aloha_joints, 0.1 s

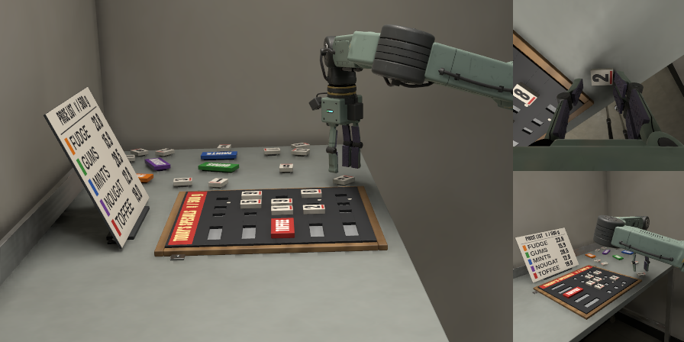R joints -28 107 89 114 74 84 -40, 607 -228 53, 0 0 -100, -71 -70 0, 52. Torso joints 619. Base. Camera 860 1618 485, -3 -97 -23, -100 4 -4
[-0.481, 1.871, 1.545, 1.992, 1.290, 1.474, -0.706, 0.43, 0.619, 0.000, 0.000, 0.000]

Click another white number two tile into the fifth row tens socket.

[-0.464, 1.873, 1.557, 1.992, 1.290, 1.466, -0.763, 0.43, 0.619, 0.000, 0.000, 0.000]
